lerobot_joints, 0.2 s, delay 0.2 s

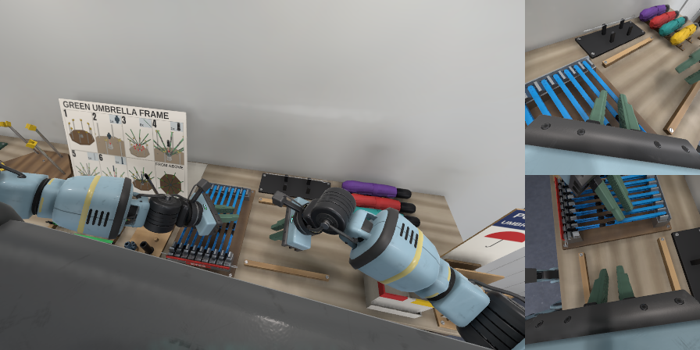R joints 53 19 -66 102 -126 69 -28, 389 53 85, 7 53 -84, 99 7 12, 16. L joints 78 59 -112 112 -3 -16 -108, 431 194 55, 53 -56 -64, -72 -69 1, 21. Torso joints 498. Base. Head 14 49. Camera 115 19 639, 63 16 -76, 25 -97 0
{"right_j1.pos": 53.2, "right_j2.pos": 18.8, "right_j3.pos": -65.9, "right_j4.pos": 101.7, "right_j5.pos": -126.3, "right_j6.pos": 69.4, "right_j7.pos": -28.4, "right_grip.pos": 15, "left_j1.pos": 77.6, "left_j2.pos": 59.5, "left_j3.pos": -111.9, "left_j4.pos": 111.8, "left_j5.pos": -2.9, "left_j6.pos": -15.9, "left_j7.pos": -107.7, "left_grip.pos": 19, "t1.pos": 497.8, "forward.pos": 0.0, "left.pos": 0.0, "turn_left.pos": 0.0, "pan.pos": 14.3, "tilt.pos": 49.3}

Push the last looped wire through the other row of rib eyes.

{"right_j1.pos": 57.2, "right_j2.pos": 23.3, "right_j3.pos": -62.0, "right_j4.pos": 93.1, "right_j5.pos": -119.5, "right_j6.pos": 63.7, "right_j7.pos": -42.7, "right_grip.pos": 15, "left_j1.pos": 77.8, "left_j2.pos": 59.1, "left_j3.pos": -112.4, "left_j4.pos": 111.3, "left_j5.pos": -2.5, "left_j6.pos": -15.9, "left_j7.pos": -107.8, "left_grip.pos": 19, "t1.pos": 497.4, "forward.pos": 0.0, "left.pos": 0.0, "turn_left.pos": 0.0, "pan.pos": 14.3, "tilt.pos": 49.2}
